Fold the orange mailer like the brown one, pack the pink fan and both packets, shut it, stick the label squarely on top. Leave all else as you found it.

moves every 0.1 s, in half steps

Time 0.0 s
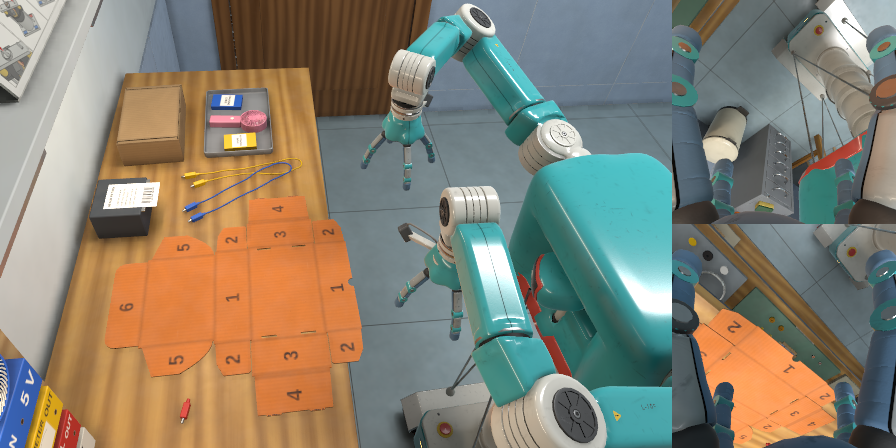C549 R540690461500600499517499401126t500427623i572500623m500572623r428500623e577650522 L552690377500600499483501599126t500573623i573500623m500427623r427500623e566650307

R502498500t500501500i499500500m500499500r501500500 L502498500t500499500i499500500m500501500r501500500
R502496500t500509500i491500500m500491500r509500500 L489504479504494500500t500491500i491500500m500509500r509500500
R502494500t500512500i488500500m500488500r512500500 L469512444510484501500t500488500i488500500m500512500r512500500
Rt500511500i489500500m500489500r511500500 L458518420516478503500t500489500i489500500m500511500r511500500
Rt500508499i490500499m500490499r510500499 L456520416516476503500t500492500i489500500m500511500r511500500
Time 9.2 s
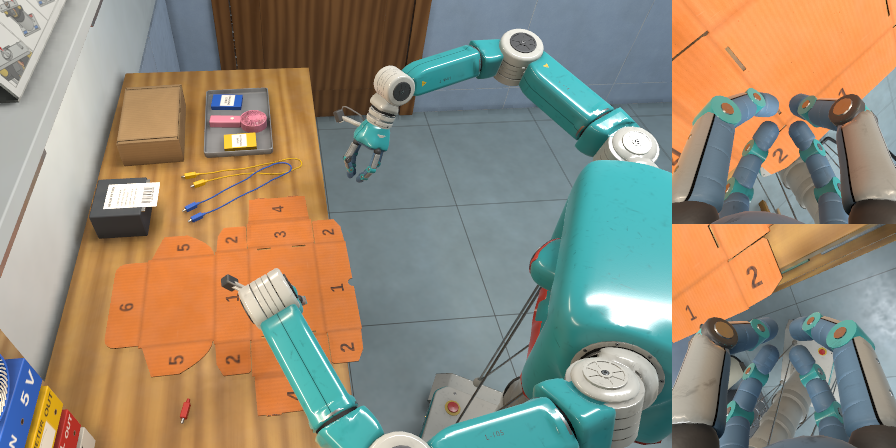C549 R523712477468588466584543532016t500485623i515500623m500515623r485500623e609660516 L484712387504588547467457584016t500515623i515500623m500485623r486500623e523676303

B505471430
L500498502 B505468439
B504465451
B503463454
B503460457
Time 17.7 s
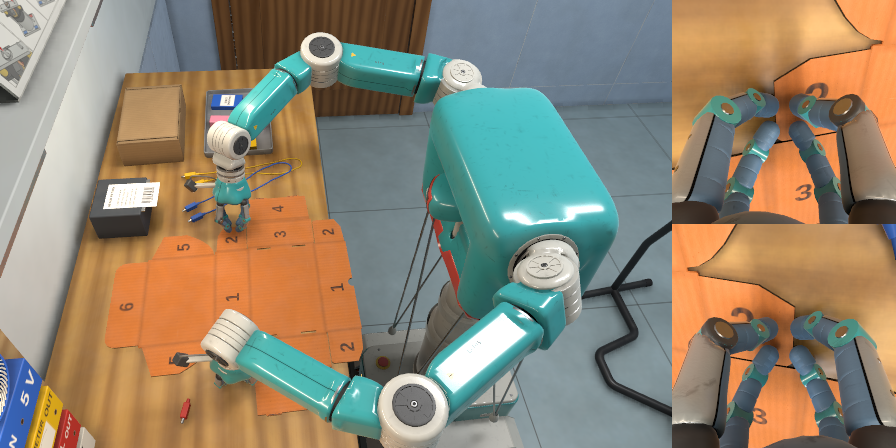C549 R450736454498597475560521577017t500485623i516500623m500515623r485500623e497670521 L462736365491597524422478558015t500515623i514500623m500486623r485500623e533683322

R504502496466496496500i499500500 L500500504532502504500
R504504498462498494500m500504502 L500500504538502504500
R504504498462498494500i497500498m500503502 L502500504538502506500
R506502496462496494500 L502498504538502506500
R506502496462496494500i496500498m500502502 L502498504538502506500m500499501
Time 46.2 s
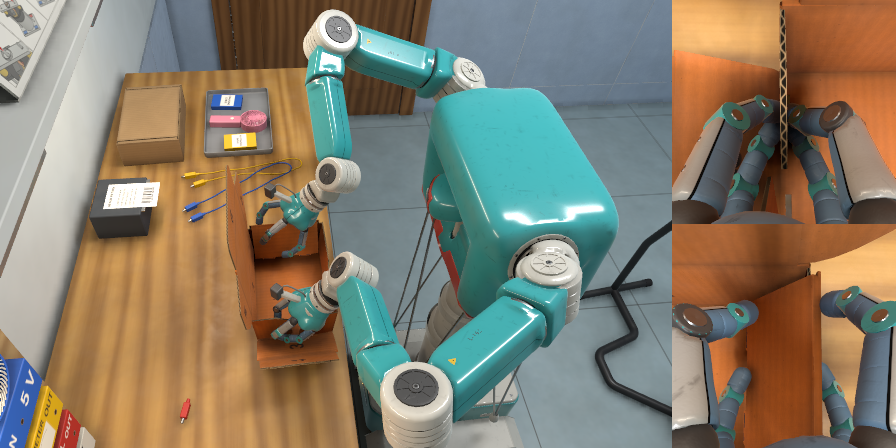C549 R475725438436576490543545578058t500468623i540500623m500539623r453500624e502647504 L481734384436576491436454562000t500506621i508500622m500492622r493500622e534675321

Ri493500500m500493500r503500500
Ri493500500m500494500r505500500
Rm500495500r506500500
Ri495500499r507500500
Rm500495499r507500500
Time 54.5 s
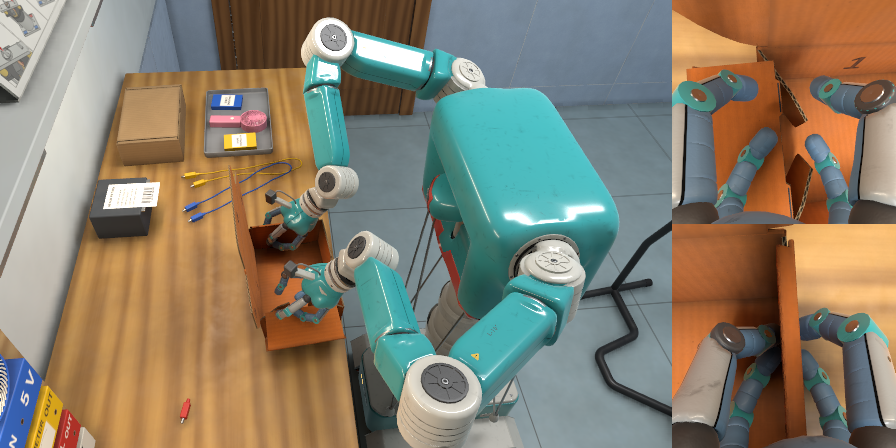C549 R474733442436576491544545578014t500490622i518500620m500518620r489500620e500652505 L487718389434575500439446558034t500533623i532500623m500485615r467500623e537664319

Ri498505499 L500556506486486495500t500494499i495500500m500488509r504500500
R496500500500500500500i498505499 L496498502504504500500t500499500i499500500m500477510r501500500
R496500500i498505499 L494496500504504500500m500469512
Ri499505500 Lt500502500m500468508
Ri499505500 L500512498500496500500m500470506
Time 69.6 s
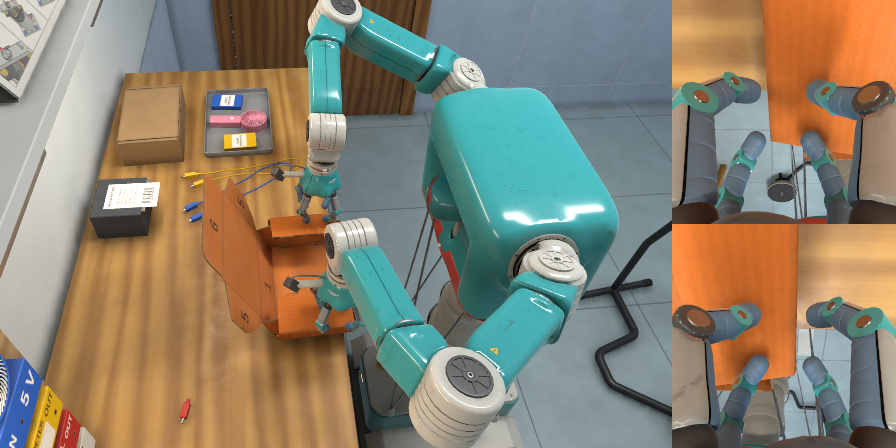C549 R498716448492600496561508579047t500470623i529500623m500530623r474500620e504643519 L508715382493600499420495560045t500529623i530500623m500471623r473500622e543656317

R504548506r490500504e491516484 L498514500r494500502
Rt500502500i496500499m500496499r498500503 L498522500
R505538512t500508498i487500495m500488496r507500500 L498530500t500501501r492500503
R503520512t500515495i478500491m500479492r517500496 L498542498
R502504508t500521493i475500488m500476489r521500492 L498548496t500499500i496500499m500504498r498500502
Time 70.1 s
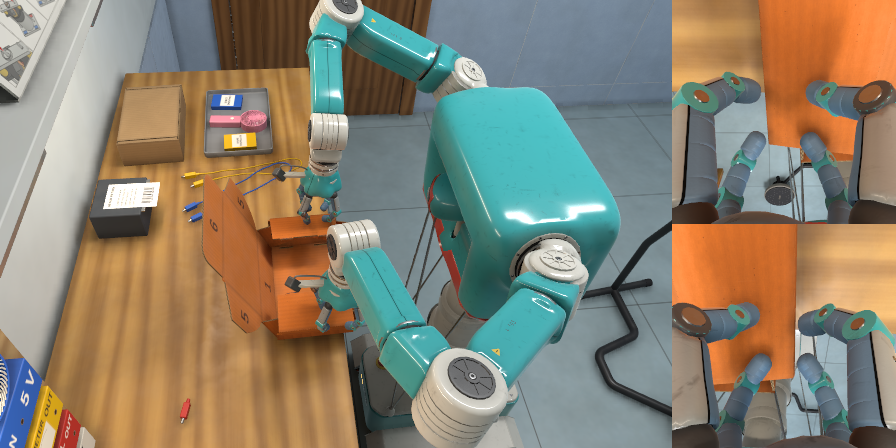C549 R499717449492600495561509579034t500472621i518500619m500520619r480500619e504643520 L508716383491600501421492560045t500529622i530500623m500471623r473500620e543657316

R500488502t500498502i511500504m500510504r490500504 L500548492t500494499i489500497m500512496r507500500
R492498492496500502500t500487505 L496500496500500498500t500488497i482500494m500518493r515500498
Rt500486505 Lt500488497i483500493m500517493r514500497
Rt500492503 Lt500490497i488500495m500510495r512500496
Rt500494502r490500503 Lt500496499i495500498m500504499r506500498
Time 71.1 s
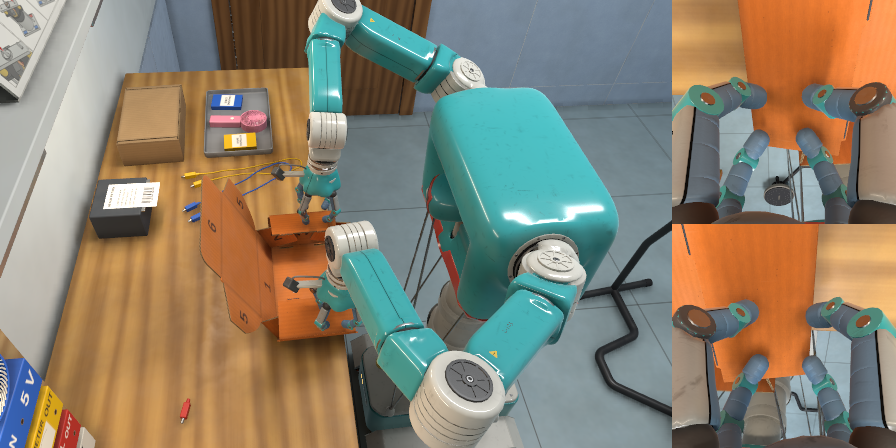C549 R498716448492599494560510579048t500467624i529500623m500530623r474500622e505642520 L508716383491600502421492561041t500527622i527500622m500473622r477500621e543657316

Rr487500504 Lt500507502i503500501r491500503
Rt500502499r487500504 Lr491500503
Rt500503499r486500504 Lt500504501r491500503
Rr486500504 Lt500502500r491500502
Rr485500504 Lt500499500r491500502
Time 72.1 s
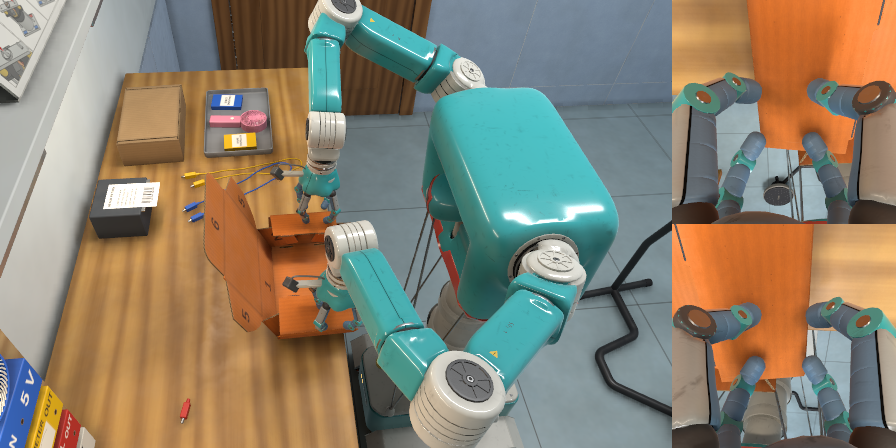C549 R498716448492600494561509579046t500470623i529500623m500530623r470500623e505642520 L507716383491600502421491560047t500530623i530500623m500471623r471500622e543657316

hold
hold
Rr488500503
R496508502 L496504498
R480508499 L480504497
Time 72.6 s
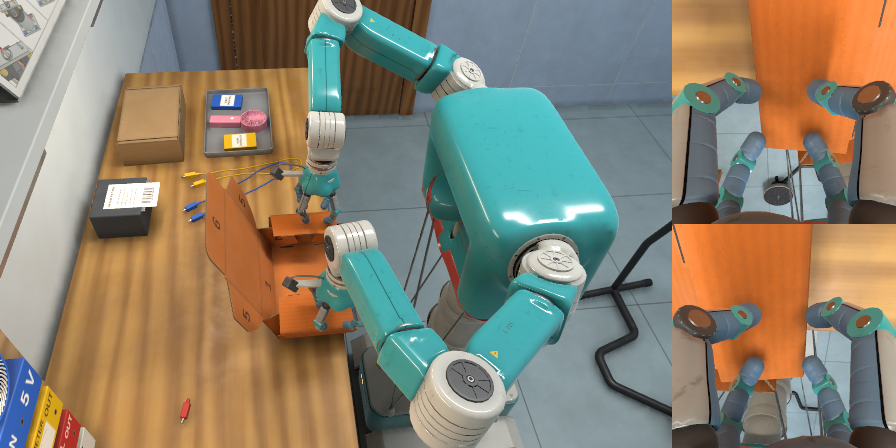C549 R497716448492600494561509579046t500470623i529500623m500530623r468500623e504643520 L507716383491600502421491560046t500530623i530500623m500471623r469500623e543657316

R464508498r489500503 L466504496
R454508496r494500502 L456504494r498500501
R450508495r503500501 L454504492r502500500
R450506493r509500500 L454504492498500502500r504500500
R460506494r514500499 L462504494r506500500
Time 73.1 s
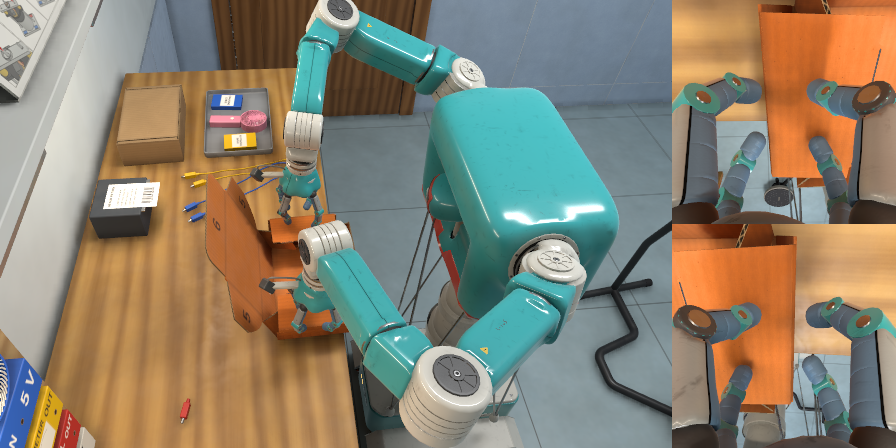C549 R487716447494600494560508579046t500470623i529500623m500530623r454500626e503646518 L497716382491600502421492561046t500530623i530500623m500471623r463500624e539659319

R476506497r516500499 L478504497r507500500
Rr516500498 L492504498r507500499
Rr515500498 Lr506500499
Rr512500498 Lr505500499
Rr508500498
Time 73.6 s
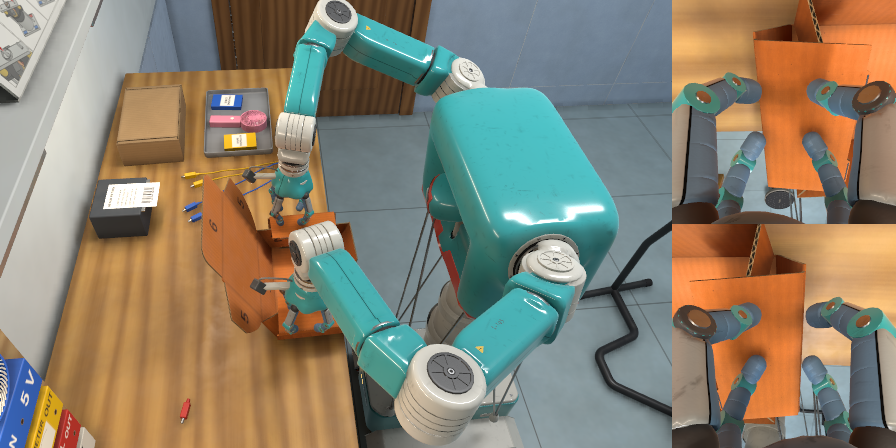C549 R484716446493600495560508579046t500470623i529500623m500530623r473500623e502647517 L494716382491600502421492561046t500530623i530500623m500471623r471500623e538659320

hold
Rr501500500 Lr500500501
Rr498500501
Rr496500501 L500500502498498502500t500496500i496500500m500504500r503500501
Rr495500501 L499492520494498508500t500489500i489500500m500511500r504500501
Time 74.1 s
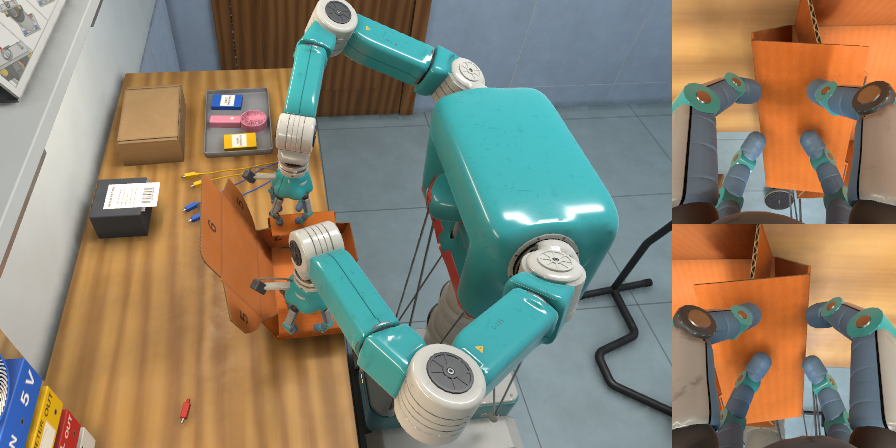C549 R484716446492600495560508579046t500470623i529500623m500530623r477500622e502647517 L494716382491600502421492561046t500530623i529500623m500471623r473500623e538659320

Rr494500502 L498484540493498514500m500510500r504500500
Rr493500502 L497484558493498518500t500495500i495500500m500505500r504500500
Rr493500502 L495490566495500522500i498500499m500502499r502500499e466484548
Rr492500502 L495498564497500522500t500493497i489500495m500511495r511500496e470486544
Rr491500502 L497500552497500520500t500485493i479500489m500521489r520500490
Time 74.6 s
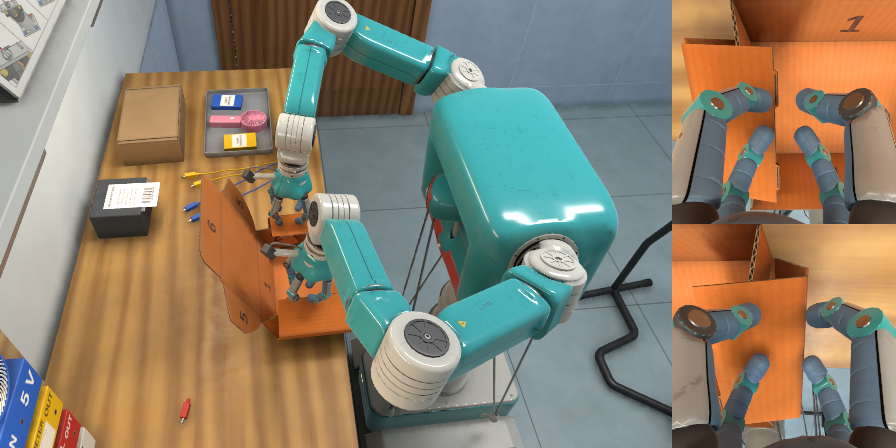C549 R484716446492600495561509579046t500470623i529500623m500530623r475500622e502647517 L492714396473596496422481560025t500519623i519500622m500482622r481500622e531655330

Rr491500503 L500502530497500514500t500479488i472500482m500528482r528500483
Rr490500503 L501502512498500508500t500485491i479500487m500521487r521500487
L502500502500500504500t500511506i513500507m500488507r488500507
Rr490500502 Lt500512506m500487507
Rr490500502 Li513500506
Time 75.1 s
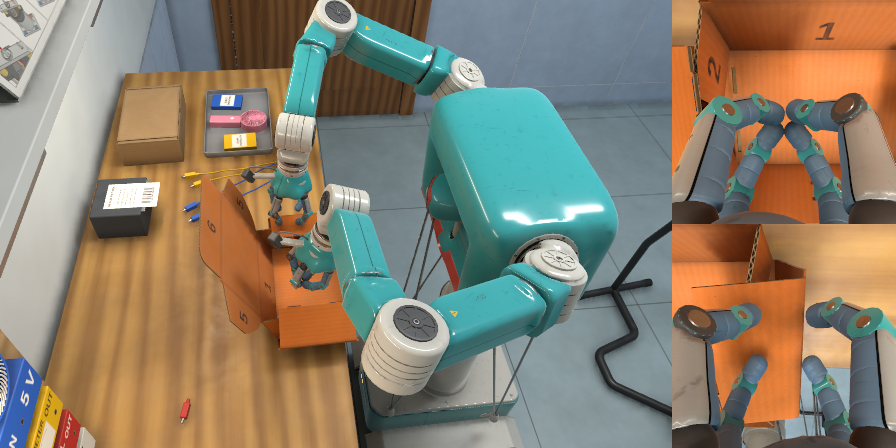C549 R484716446492600495561509579046t500470623i529500623m500530623r472500623e502647517 L492714400466594495424476561014t500515621i512500620m500487621r487500621e529655334

Rr490500502
Lm500498501
Rr491500502
L506502496502500496500t500504500i504500500m500496500r496500500
L517512485503500486500r496500500
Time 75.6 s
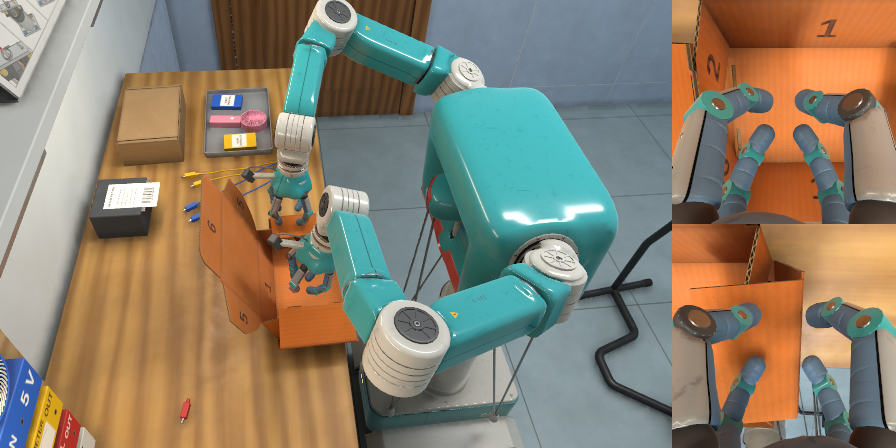C549 R483716446492600495561509579046t500470623i529500623m500530623r470500623e502647517 L493715400469595496423478560028t500521623i520500623m500480623r480500623e529655333

L525518473503500478500t500504500i504500500m500495500r495500500
L526516461503502478500m500497500r497500500
L524510455503502484500
L516504455501500490500
Rr492500503 L508500460
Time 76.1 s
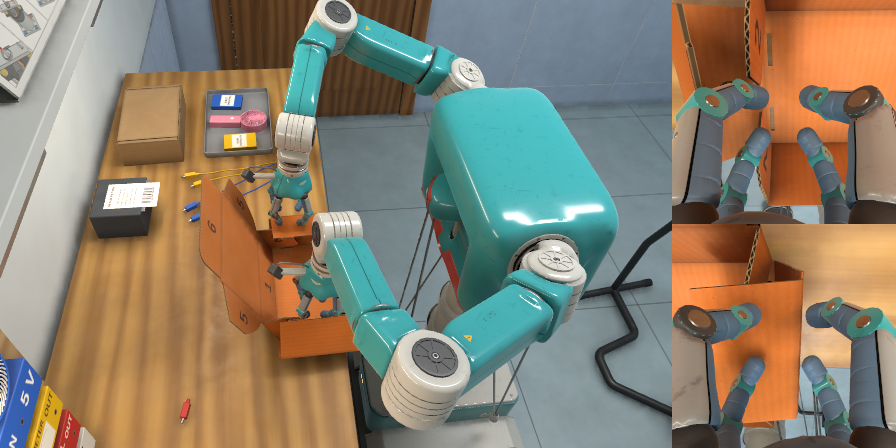C549 R484716446492600495561509579046t500470623i529500623m500530623r470500623e502647517 L498719389484599498421488560034t500524623i523500623m500476623r476500623e534658324

L504500466
L499504472498500506500
Rr492500502 L487512485497500514500
L478518495497500520500
L474524499497500522500
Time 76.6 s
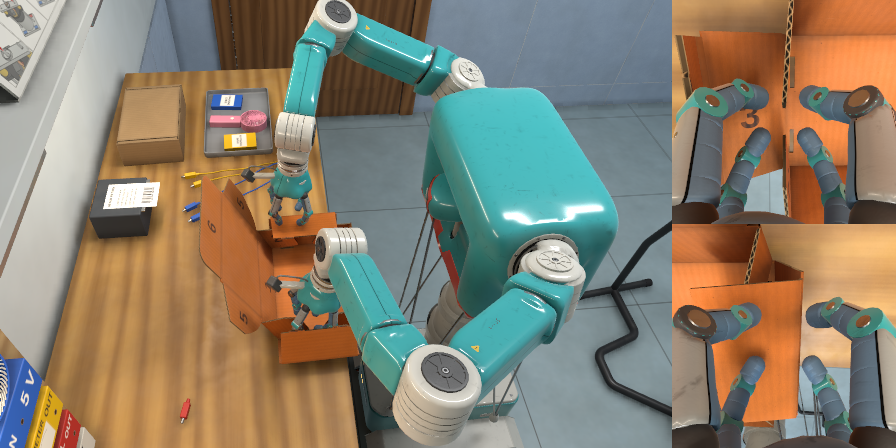C549 R484716446492600495561509579046t500470623i529500623m500530623r470500624e502647517 L495722384475597496422482561034t500524623i523500623m500476623r476500623e538660320

L474526497497500522500t500499499i498500499m500502499r502500499
Rr493500502 L474526497497500518500t500492497i488500495m500512495r512500495
L478520499499500514500t500484493i478500489m500523489r523500489
Lt500501501i502500501m500499501r499500501
Rr493500501 L498500500t500506503i508500504
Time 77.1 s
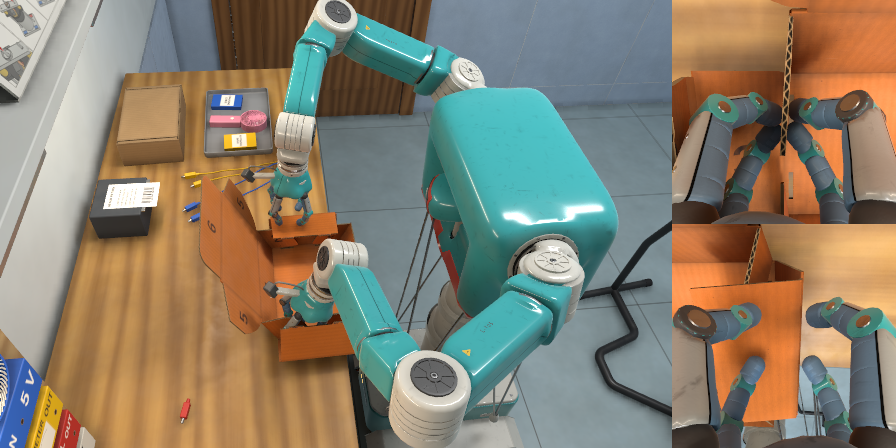C549 R484716446492600495561509579046t500470623i529500623m500530623r470500624e502647517 L489728383461592495426472561016t500516620i513500619m500487619r487500619e536664320

Li514500507m500486506r487500506
Li506500503m500494503r494500503
Lt500496501i497500501m500503501r503500501
Rr494500502
L500496498t500495500i494500500m500506500r506500500
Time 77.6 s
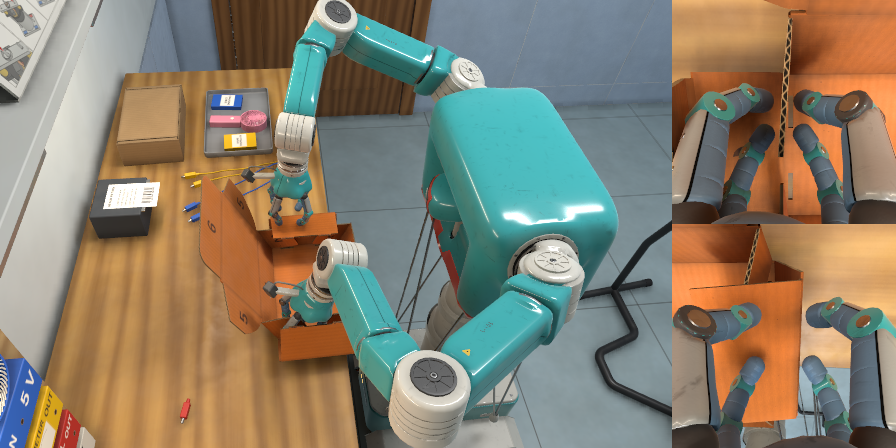C549 R484716446492600495561509579046t500470623i529500623m500530623r469500623e502647517 L489728383461592495426472561023t500518624i518500623m500482624r482500623e536664320

Lt500494500i494500500m500506500r506500500
Lt500494500i494500500m500506500r506500500
Lt500495500i494500500m500506500r506500500
Rr494500502 Lt500494499i494500499m500506499r506500499
Lt500494499i494500499m500506499r506500499
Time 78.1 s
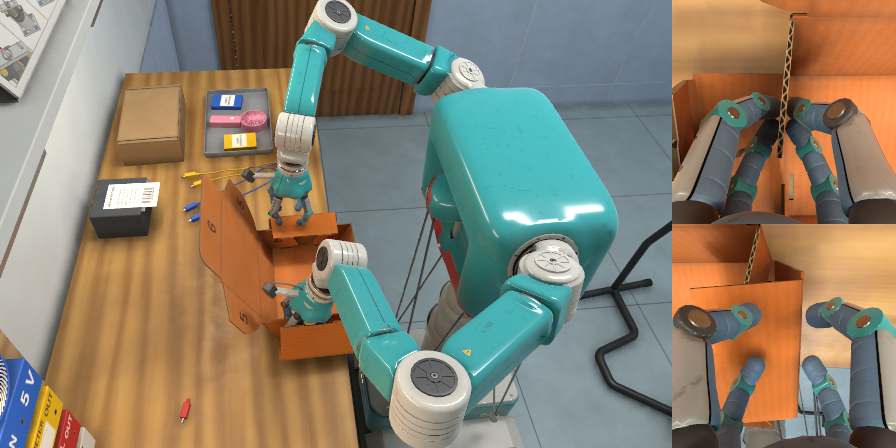C549 R484716446492600495561509579046t500470623i529500623m500530623r470500623e502647517 L488728383461592495426472561009t500510623i511500623m500489624r490500623e536664320

Rr495500502 Lt500498500i494500500m500503500r506500500
Lt500501500i499500500m500501500r504500500
R509498489t500497500i504500500m500503500r491500501 L502498502t500491495i488500493m500514492r512500493
R524486461502500502500 L500500504t500481488i475500481m500527481r524500481
R539476434502500504500i503500500r490500501 L500500504t500474480i466500468m500535468r533500468
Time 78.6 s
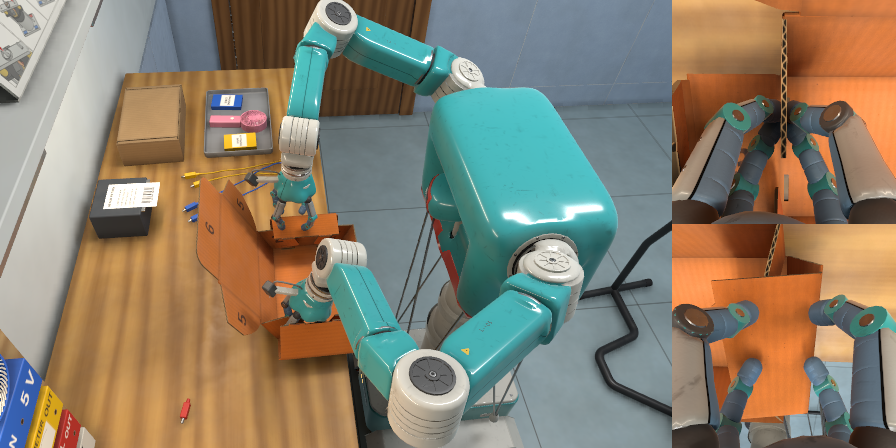C549 R487714441492600496561509579050t500468623i532500623m500532623r465500624e502646514 L488728384461592495426472561002t500507622i508500623m500492623r493500623e536664320

R552478427 L502502504t500477482i467500470m500533471r532500470
R561484437500500504500r497500500e515476435 L502502506
R569490448500500504500r504500499 Lt500478483i468500471
R578496458r506500499
R584502468502500502500r506500499
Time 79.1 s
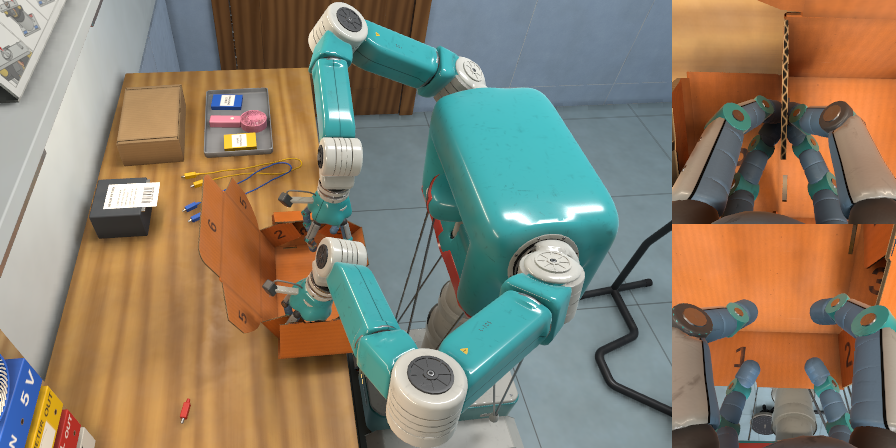C549 R505712426488599497560509579052t500467623i533500623m500532623r465500624e506640498 L488728384461592494426472561001t500507622i508500622m500492622r493500622e535665321

R585508480
R586518492500498504500
R570520498
R538512500
R510502501
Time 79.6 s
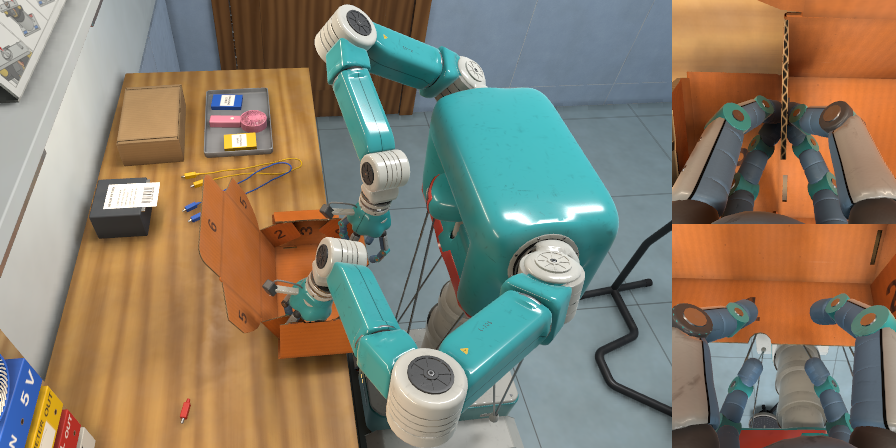C549 R521716424486599498560510580052t500467623i533500623m500532623r467500623e510637489 L488728384461592494426472561001t500507622i508500622m500492622r493500622e535665321

hold
hold
R514520493502504500500
R521544489
R505554490500502500500
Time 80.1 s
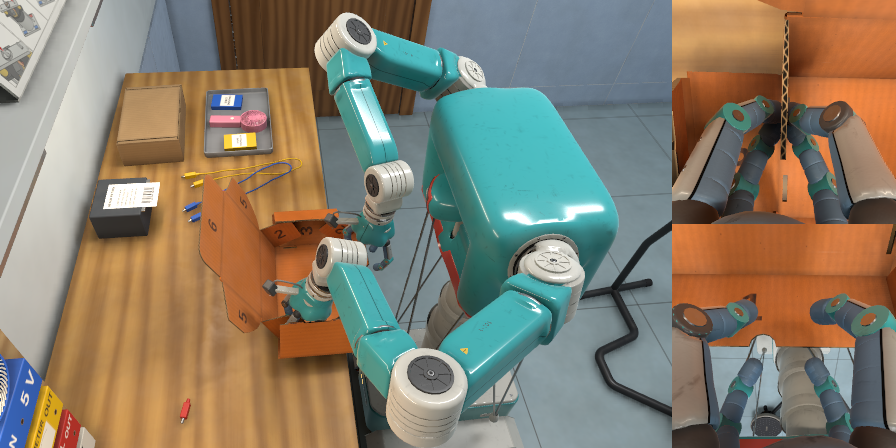C549 R523723422486599499561510579052t500467623i533500623m500532623r467500623e510639486 L488728384461592495426472561001t500507622i507500622m500492622r493500622e535665321

R484546495 L502500502500502500500
R474520497500502498500 L502500502500504500500
R472494497 L504502502500504500500
R474484497500500498500 L506502502500504502500
R478484497 L506502502500502502500t500479484r532500470e502498498
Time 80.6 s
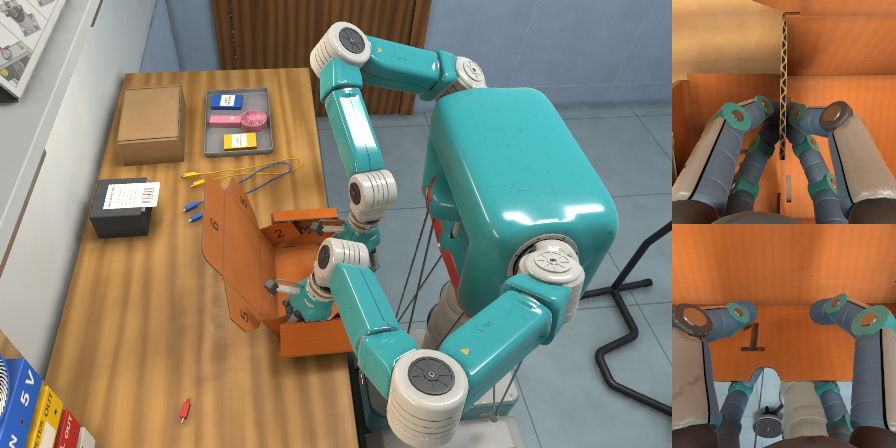C549 R517726422488599499562508578052t500467623i533500623m500533623r467500623e507644486 L488728384460592495427472563001t500507622i508500622m500492622r493500622e536665321

R480486497 L506502502500500504500e502496498
R480488499 L506502502500500504500
R480490499r501500500 L506502502500502504500
R482492497 L506502502500502504500
R486494497m500499499 L506502502500500504500
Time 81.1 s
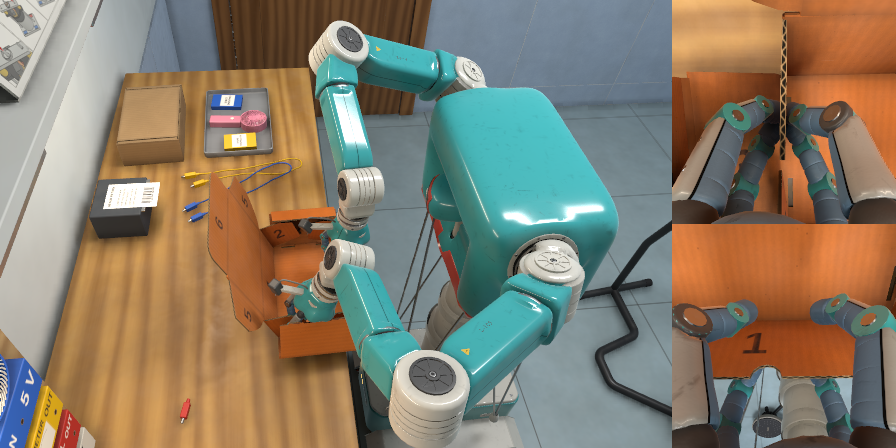C549 R511724421488599499562508578053t500467623i533500623m500534623r466500623e507644488 L489729384456590495429468563001t500507622i508500622m500492622r493500622e536664320

R488494497r502500500 L504502502498500504500
R488494499 L500502502498502504500
R484496497 L494502500500502504500
R476498497500500502500m500498500 L486504499498500508500
R468498498500498502500 L482506499499500514500
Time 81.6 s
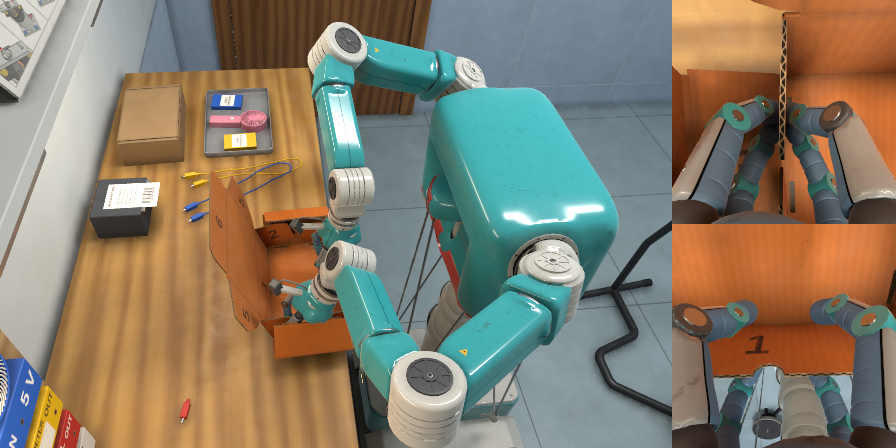C549 R507723421488599499561508579052t500467623i533500623m500533623r467500624e506645488 L486729384450586494431464563001t500507622i508500622m500492622r493500622e536665321

R464498498m500499500r503500499 L480508501499500516500
R464496498 L478508499497500516500
R466496498m500501500 L478508499497498514500t500479485i467500470m500532472r533500469
R468498498500498500500 L480508499497498514500
R476498497 L484510499497500516500
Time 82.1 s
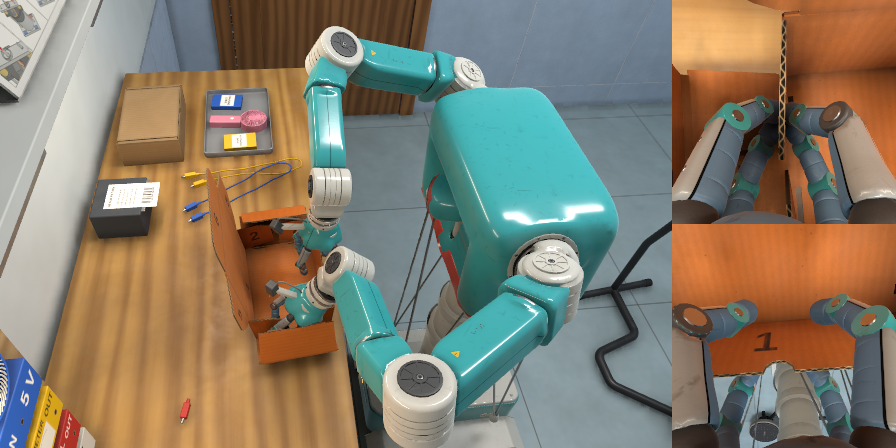C549 R497723420489599499560508580052t500467623i533500623m500533623r468500623e504648489 L479731383438578491436456562001t500507622i508500622m500492622r493500622e534669322

R482498497 L492510500497502516500
L500512500497502514500
L504516500497500514500e496518502
R498498500 L504518502499500512500t500478483i468500471m500532471r532500471e494514506
Le494518506
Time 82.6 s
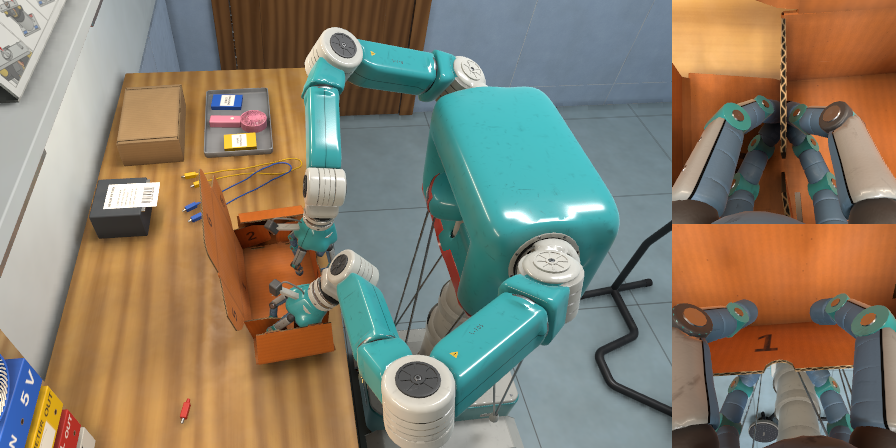C549 R496723420489599499560508580052t500467623i533500623m500533623r467500623e504649489 L479730384432573491439451562001t500507622i508500622m500492622r493500622e534670322

hold
hold
R493496510500492502500r502500500 L506516506494492506500
R489496521500484502500 L509514512496486504500
R491498518500488500500 L511516511496490508500
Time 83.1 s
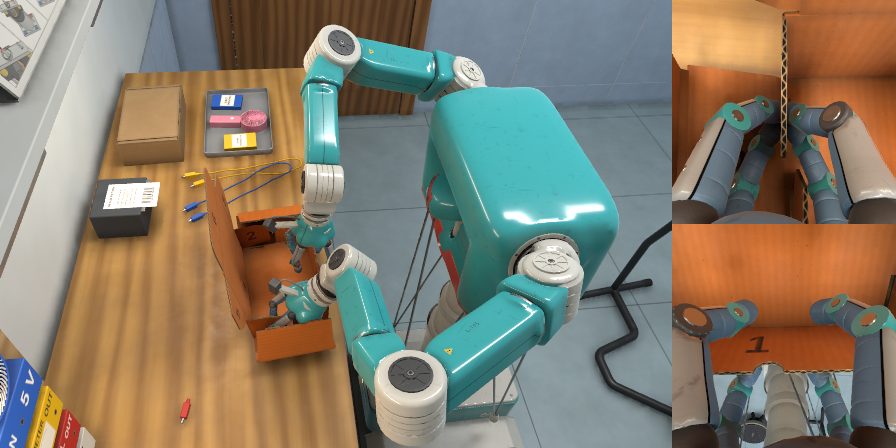C549 R494723423488599498554508584052t500467623i533500623m500533623r466500623e503649492 L479731385434574487434452558001t500507622i508500622m500492622r493500622e532671324

L512518507495496512500
Rr504500499
hold
Rm500499501r505500499
hold
hold
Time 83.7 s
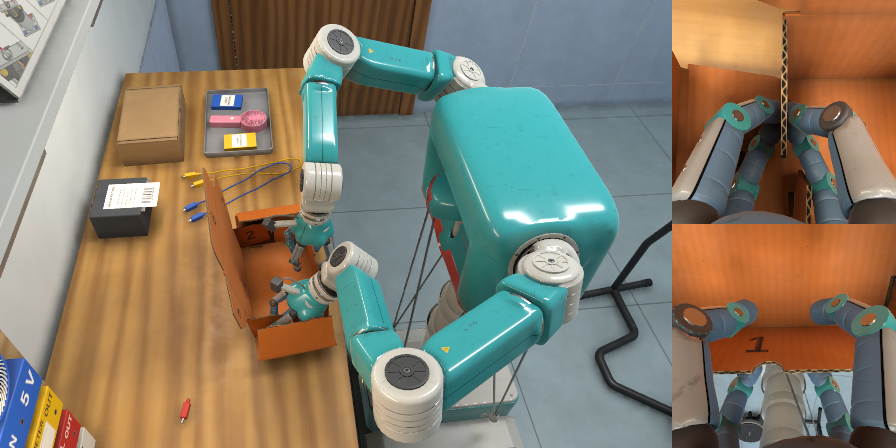C549 R494723423488599498553508584053t500467623i533500623m500533624r466500623e503649493 L479731385434573486434451557001t500507622i508500622m500492622r493500622e531672325

L510520503498500502500
Rm500499500r505500499 L508520504500498492500
Rm500499499 L508520504499498488500
L506518504501500488500
hold
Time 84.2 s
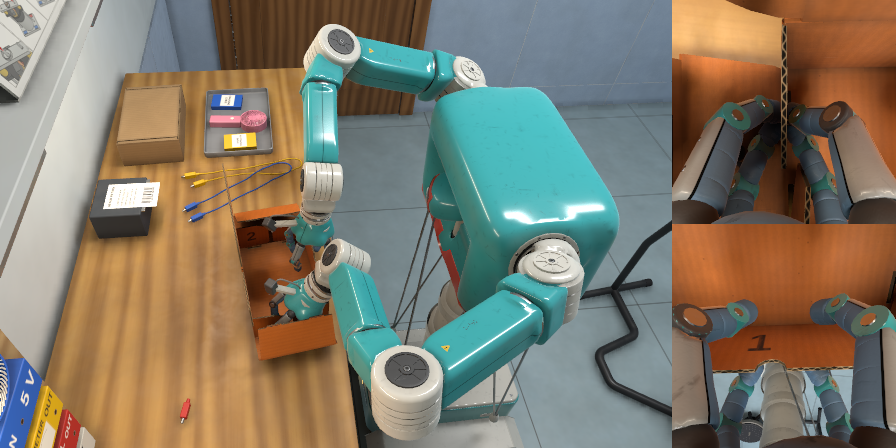C549 R494723423488599498553508584051t500467623i533500623m500532623r469500623e503649493 L480732386442580486428457555001t500506622i508500622m500492622r493500622e530671326

hold
Rm500501500 L504512502500502498500
hold
Rr502500500
Rr501500500 L504512502500500498500
L506512504498498506500
L508512504497496512500
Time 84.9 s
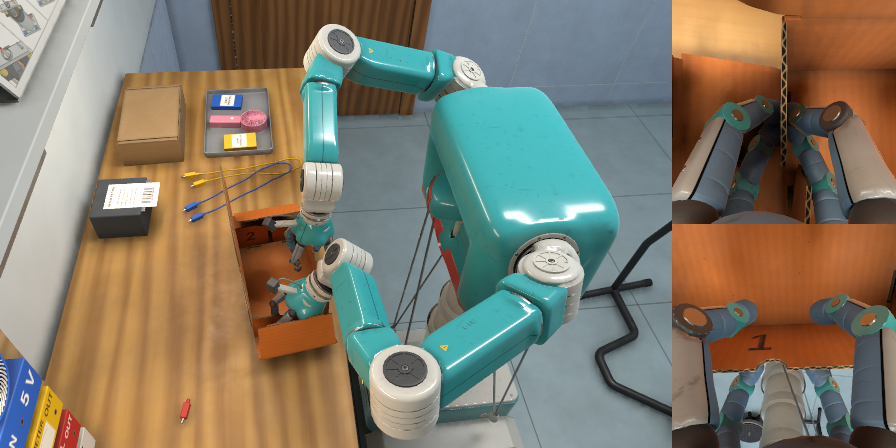C549 R494723423488599498553508584052t500467623i533500623m500533623r469500623e503649493 L480732386439578485429456555001t500506622i508500622m500492622r493500622e530672326

L508512502496498508500
Rr500500499
L510516501
hold
R502494500t500496500i504500500m500504500r496500500
